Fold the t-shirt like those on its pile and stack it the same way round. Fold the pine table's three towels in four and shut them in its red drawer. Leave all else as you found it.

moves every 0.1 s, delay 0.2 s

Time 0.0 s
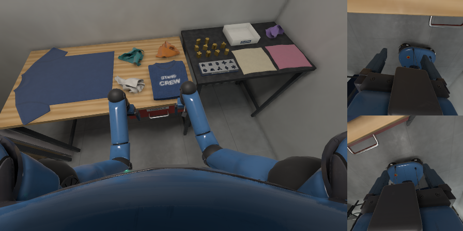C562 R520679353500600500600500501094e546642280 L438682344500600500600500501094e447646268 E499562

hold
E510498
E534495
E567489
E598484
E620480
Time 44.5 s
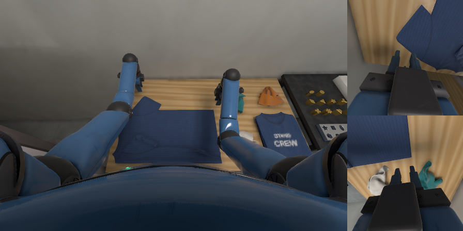C562 R574679369500600500499500600026e563636292 L447680397500600500501500400029e448617317 E500563

hold
hold
hold
hold
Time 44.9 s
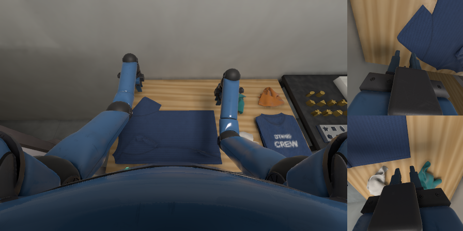C562 R574679370500600500499500600026e563636292 L447679397500600500501500400029e448617318 E500563

hold
R500503500e500503500 L500503500e500503500
R500509500e500510500 L500509500e500510500
R500516499e500517500 L500516500e500517500
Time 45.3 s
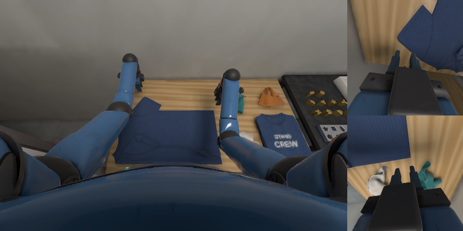C562 R574679370500600500499500600026e563636292 L447680397500600500501500400029e448616318 E500563

R500522500e500520500 L500522500e500520500
R500526500e500521499 L500526500e500520500
R500524500e500520499 L500523500e500520500
R500519500e500520500 L500519500e500520500
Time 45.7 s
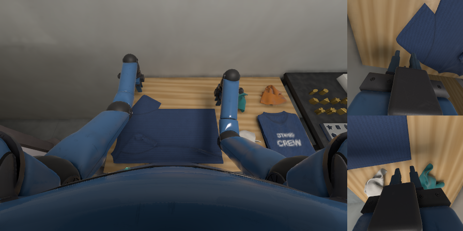C562 R574681370500600500499500600026e563635292 L447681397500600500501500400029e448616318 E500563

R500518500e500520501 L500518499e500520500
R500519499e500520500 L500520499e500520500
R500519500e500520500 L500520500e500520500
R500520500e500520500 L500520500e500520500
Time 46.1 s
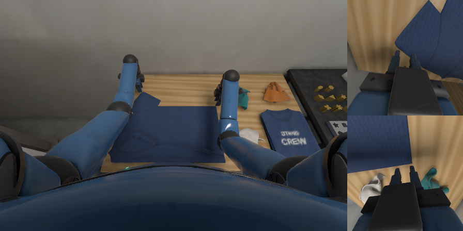C562 R574681370500600500499500600026e563637292 L447681397500600500501500400029e448617318 E500563

R500519500e500520500 L500519500e500520500
R500519500e500520500 L500519500e500520500
R500516500e500520501 L500515500e500521500
R500510499e500516501 L500509499e500517499
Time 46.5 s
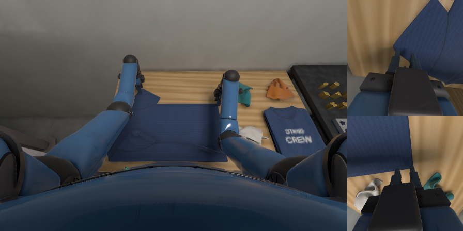C562 R574681370500600500499500600026e563637292 L447681397500600500501500400029e448617318 E500563

Re500507500 Le500508499
L500500500
hold
hold
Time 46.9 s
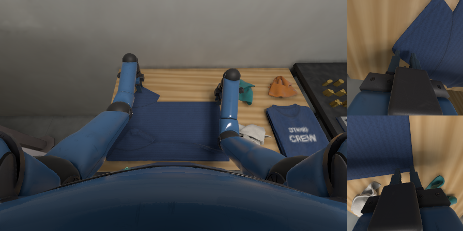C562 R574679370500600500499500600026e563636292 L447679397500600500501500400029e448617318 E500563

hold
R500501501 L500501501
R501502501 L500502503
R502503502 L500503505
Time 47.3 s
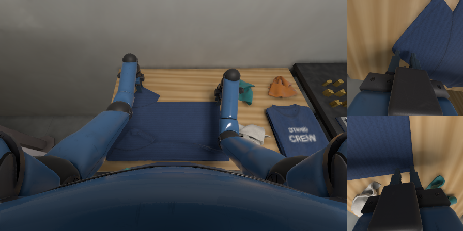C562 R574679370500600500499500600026e563636292 L447680397500600500501500400029e448617318 E500563

R502504502 L501504505
R502505502 L501505506
R502507502 L501505506
R501508502 L500507504
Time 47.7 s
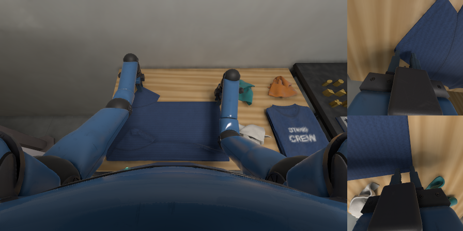C562 R575682371500600500499500600026e563636293 L447682400500600500501500400029e448613321 E500563

R500508501 L500507503
R500507500 L500507501
R500506500 L500506501
R500505500 L500505500
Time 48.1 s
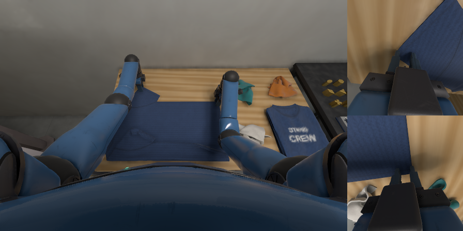C562 R575685371500600500499500600026e564636293 L447685401500600500501500400029e448610323 E500563

R500503500 L500503500
R500502500 L500502500500501500497
hold
R500501500500501500500
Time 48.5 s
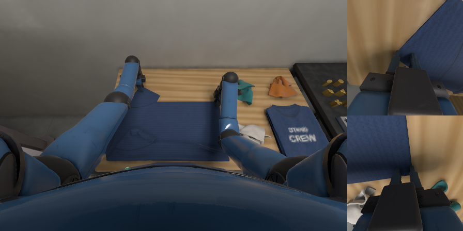C562 R575686372500600500499500600026e564636293 L447686402500600500501500400029e448609324 E500563

L500501500500500501508
hold
hold
hold
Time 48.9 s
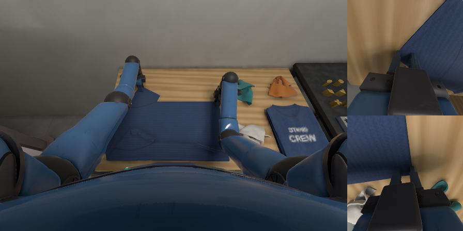C562 R575686372500600500500500600026e564636293 L447686402500600500500500400027e448609324 E500563

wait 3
R500502500 L500502499
hold
hold
L500503500
R500503500
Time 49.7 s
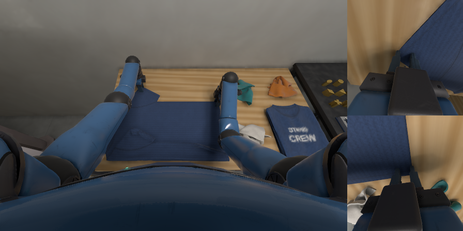C562 R575686372500600500500500600026e564636294 L447686402500600500500500400027e448609324 E500563

R500503499500500500490 L500503499500500500490
R500502497500500500490 L500503497
R500503495500500500490 L500503495500500500490
R500503496500500500491 L500503495499500500490
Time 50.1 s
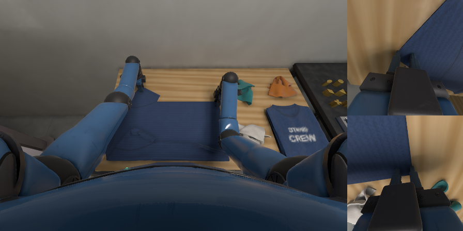C562 R575686371500600500500500600018e563636293 L447686402500600500500500400019e448610323 E500563

R500503496500500500492 L500503495499500500491
R500503495500500500492 L500503495500500500495
R500503495500500500492 L500503496
R500503498500500500495
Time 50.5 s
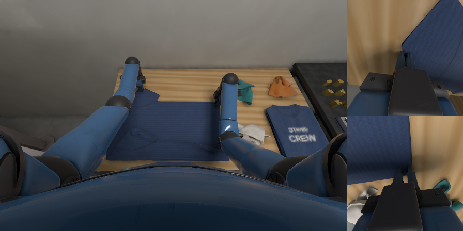C562 R575686370500600500500500600007e563637291 L447686400500600501500501400002e448614321 E500563

R500502499
hold
hold
R500500500499499501500
R500497500499499501515
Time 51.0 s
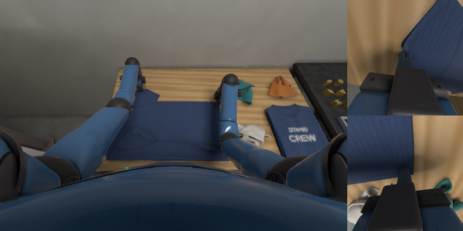C562 R575686369500600501500499600000e563638290 L447686399500600501500501400002e448614320 E500563

R500496499499500500500
R500496498499500500534
R499497498
R499499497
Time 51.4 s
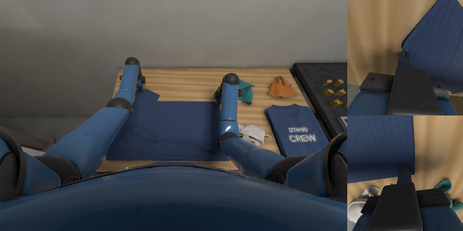C562 R575685368500600499499501600003e563637291 L447686399500600500500500400002e448614320 E500563

R499500497
R500500498
R500501499
R500502500
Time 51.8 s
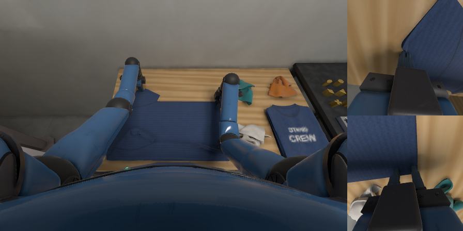C562 R575684367500600499499501600034e563638290 L447686399500600501500501400002e448614320 E500563

R500503500
R500505500
R499505500
R499504501
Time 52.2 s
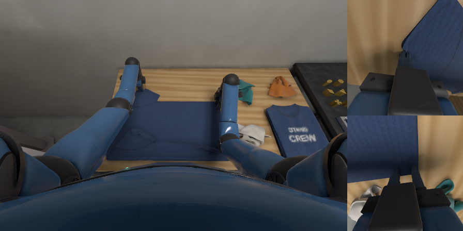C562 R575686367500600499499501600034e563638289 L447686399500600501500501400002e448614320 E500563

hold
hold
hold
L500503499
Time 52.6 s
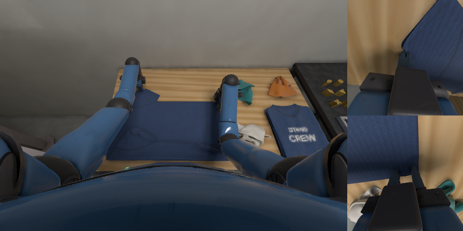C562 R575686367500600499499501600034e563638290 L447686399500600501500501400002e448614321 E500563

R500503500
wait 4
R500503500500500500490
R500503500500500500490
R499502500500500500490
hold
R500503500
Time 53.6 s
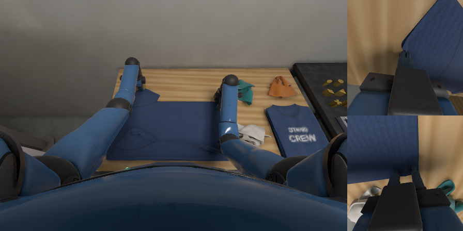C562 R575686367500600500499500600032e563638289 L447686399500600501500501400002e448614320 E500563

R500503500500500500503
R500502500500500500494
R500502500499500501490
R500503500499500501490
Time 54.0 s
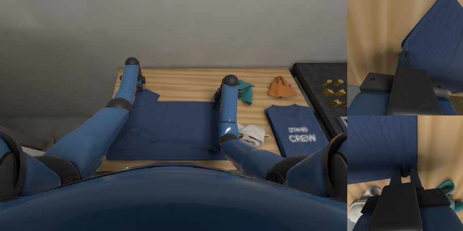C562 R575686367500600500499500600027e563638289 L447686399500600501500501400002e448614320 E500563

R500503500500500500490
R500502500
R500502500500500500503
R500502500500500500494
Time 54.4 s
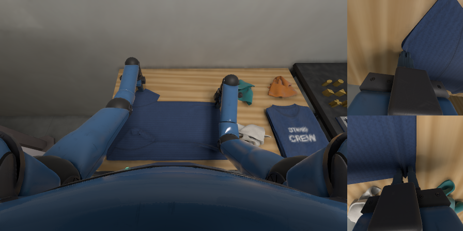C562 R575686367500600500499500600018e563638289 L447686399500600501500501400002e448614320 E500563

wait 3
R500503501
hold
R500502500500500500495
hold
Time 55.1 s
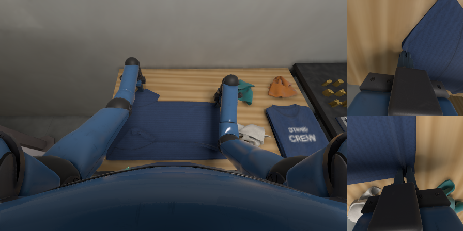C562 R575686367500600500499500600012e563638290 L447686399500600501500501400002e448614320 E500563

R500503500
hold
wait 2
R500503500499500500490
hold
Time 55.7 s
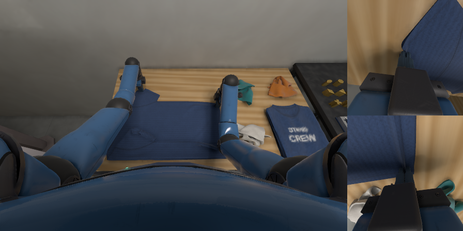C562 R575686367500600500499500600006e563638289 L447686399500600501500501400002e448614320 E500563

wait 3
R500502500
hold
hold
R500501500502500500500 L500499499500499500500
R500499500503500500500 L500493498502499500500
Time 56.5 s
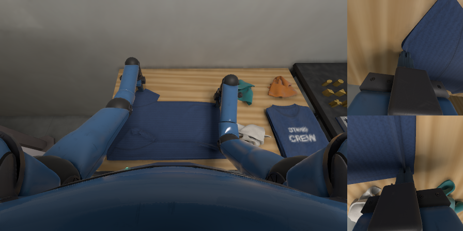C562 R575686367500600499499501600005e563638289 L447686399500600501500501400002e448614320 E500563

R500496500504500501500 L500486497504500500500
R500493499506500501500 L501481495506500500500
R500490497507501500500 L501477490508500500500
R500490495507500500500 L500475485508500500500
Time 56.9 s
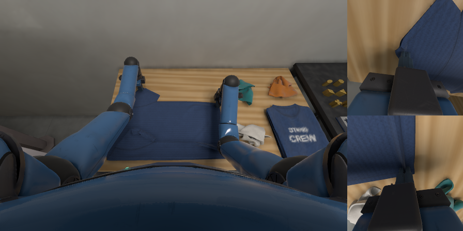C562 R575685367499600504499496600005e563640285 L447682398500600505501505400000e448621314 E500563

R500493495505500500500 L500481486506500500500
L500492493
hold
hold
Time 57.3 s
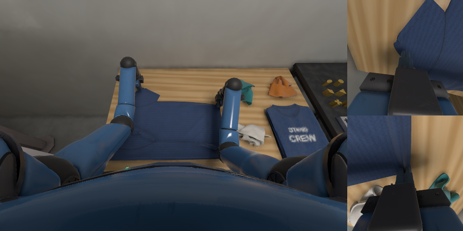C562 R575681365499599513500487599005e562642281 L447673393500599515501515401000e448629305 E500563

L500500500
hold
R500499499 L500499499500500500507
L500501500
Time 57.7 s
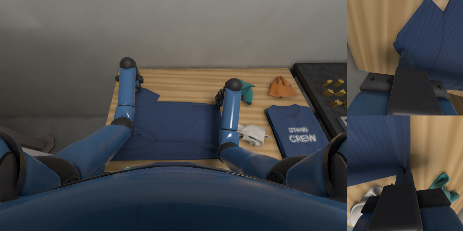C562 R575682365499599513500487599005e562642281 L447673392500599515501515401000e448629305 E500563

L500503502499500500513
L501505503497500500500
L501506504496500500511
L501509504495500500500
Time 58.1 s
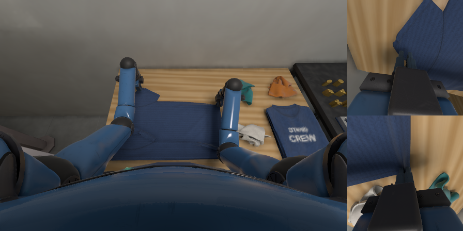C562 R575681365499599513500487599005e562642281 L447674393500599514501514401013e448627307 E500563

L501510504494500500512
L500510504494500500500
L500510503494500500500
L500511502496500500500
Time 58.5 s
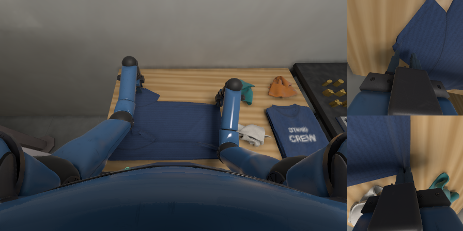C562 R575682365499599513500487599005e562642281 L448678395500600505501505400036e448622313 E500563

L500511501
L500510501
L500509501500500500500
L500508500
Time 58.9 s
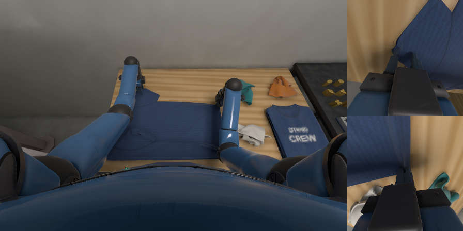C562 R575682365499599513500487599005e562642281 L448683396500600500501500400036e448619316 E500563

L500506499
L500503500
hold
hold
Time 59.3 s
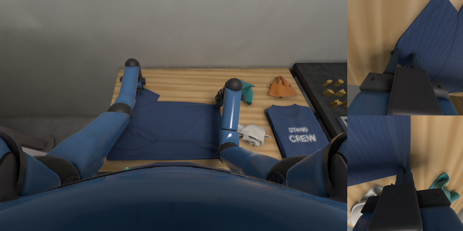C562 R575682365499599513500487599005e562642281 L448686396500600500501500400036e448618317 E500563

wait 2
L500503499
hold
L500502499500500500490
L500503500500500500490
L500503500499500500490
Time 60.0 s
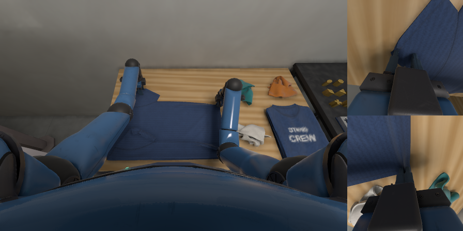C562 R575682365499599513500487599005e562642281 L448686396500600500501500400036e448618317 E500563

L500503499
L500503499500500500503
hold
L500503499500500500494
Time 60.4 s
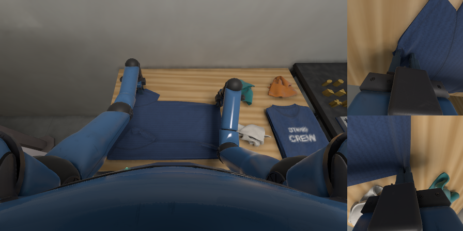C562 R575682365499599513500487599005e562642281 L448686397500600500501500400026e448618317 E500563

hold
L500504499499500500490
L500504499499500500490
L500503499500500500490
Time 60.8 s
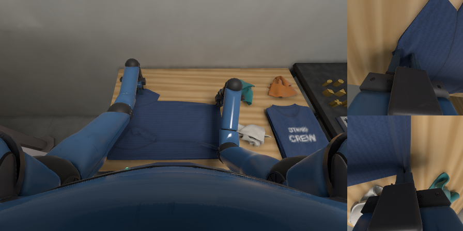C562 R575682365499599513500487599005e562642281 L448686397500600500501500400029e448618317 E500563

hold
L500504499
hold
L500504499499500500492
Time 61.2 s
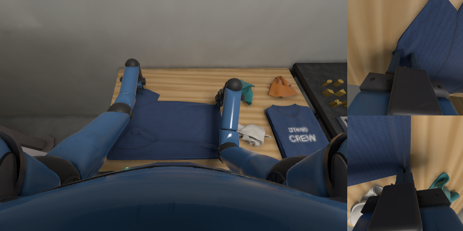C562 R575682365499599513500487599005e562642281 L448686397500600501501501400020e448618317 E500563

hold
L500503499500500500495
hold
L500504499
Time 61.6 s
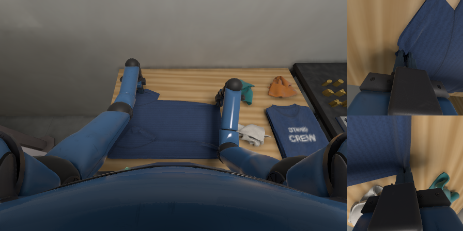C562 R575682365499599513500487599005e562642281 L448686397500600500501500400007e448618317 E500563

hold
hold
hold
hold
hold
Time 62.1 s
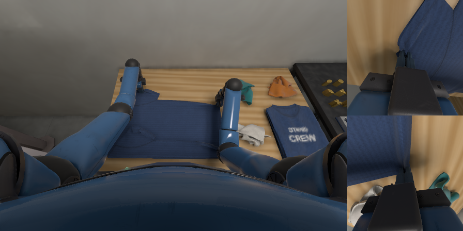C562 R575681365499599513500487599005e562642281 L448686397500600501501501400007e448618317 E500563

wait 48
R500499500 L500500499500500500500
R500498500501500500500 L500495498502501500500
R500497499 L499489497504501500495
R500496498502500500500 L499483496505500500500
R500496497 L500479493506500500500
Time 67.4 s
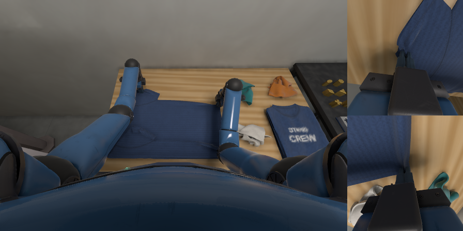C562 R575681365499599514500486599005e562642280 L448684395500600504500504400006e448621313 E500563

R500497497502500500500 L500478489507500500500
R500497498503500500500 L500480486507500500500
R500498498503500500500 L500481484507500500500
R500497497503500500500 L500482482506500500500
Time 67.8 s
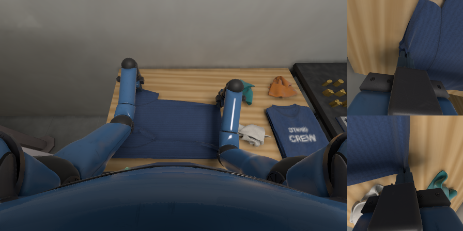C562 R575679364499598517500483598005e562643278 L448675391500599514500514401004e448629304 E500563

R500496495504500500500 L500484481505500500500
R500496494504500500500 L500486480504500500500
R500496493504500500500 L500487478504500500500
R501496493504500499500 L500488478504500500500
